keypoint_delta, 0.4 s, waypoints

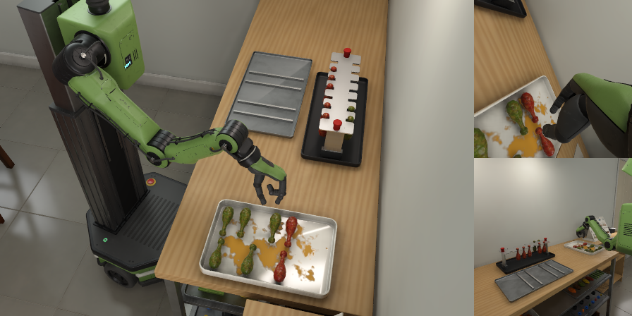R 82 1062 800, 0 89 -45, 100 3 7, 12, tips 15 28 124, 15 66 125, 6 44 74, -10 40 66. Base. Camera 1200, -1 74 67, 100 1 0

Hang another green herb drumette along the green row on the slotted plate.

R393544460447504546452511521t500499500i500501500m500500500r500500500 B500500500
